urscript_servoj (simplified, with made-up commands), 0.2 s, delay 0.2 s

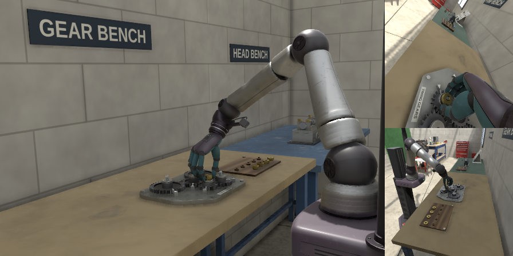R joints 41 34 27 91 25 62 -105, 522 -63 912, 0 0 -100, 27 96 0, 30, tips 15 24 125, 21 70 126, 4 70 125, -12 70 122, -27 72 109. Torso joints 597. Base. Camera -191 924 1241, 61 -78 -14, -79 -61 -3
servoj([0.7171, 0.5988, 0.4717, 1.5902, 0.4440, 1.0787, -1.8386])
rq_move(174)
set_thumb([0.015, 0.024, 0.125])
set_index([0.021, 0.070, 0.126])
set_middle([0.004, 0.070, 0.125])
set_ring([-0.012, 0.070, 0.122])
set_little([-0.027, 0.072, 0.109])
set_torso([0.597])
set_base([0.000, 0.000, 0.0000])

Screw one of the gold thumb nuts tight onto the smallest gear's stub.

servoj([0.7171, 0.6001, 0.4710, 1.5854, 0.4432, 1.0797, -1.8379])
rq_move(202)
set_thumb([0.015, 0.030, 0.125])
set_index([0.021, 0.064, 0.126])
set_middle([0.004, 0.065, 0.125])
set_ring([-0.012, 0.065, 0.122])
set_little([-0.027, 0.067, 0.109])
set_base([0.000, 0.000, -0.0005])
